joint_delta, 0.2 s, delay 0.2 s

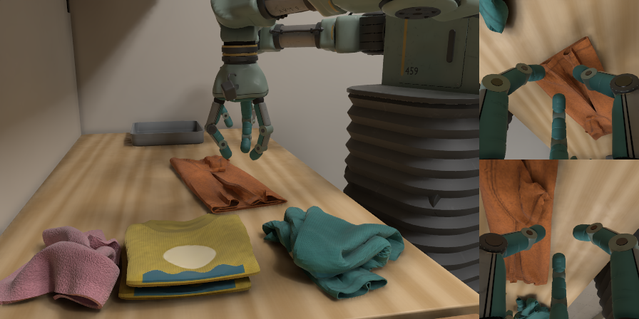R joints 87 58 -79 126 130 -117 -48, 406 -268 118, 5 1 -100, -90 43 -4, 38, tips 0 -27 147, 23 14 146, -24 13 147. L joints 99 9 -99 78 -109 101 30, 528 -12 117, -4 -3 -100, 99 -13 -3, 38, tips 0 27 147, 24 -14 147, -23 -14 147. Torso joints 261. Base. Camera 865 677 289, -42 -87 -24, -90 43 0

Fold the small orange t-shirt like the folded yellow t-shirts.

R536401447526453553774494t500502500i499499501m502500500 L495472481410530501292497t500499500i498501500m501501500 B500500500
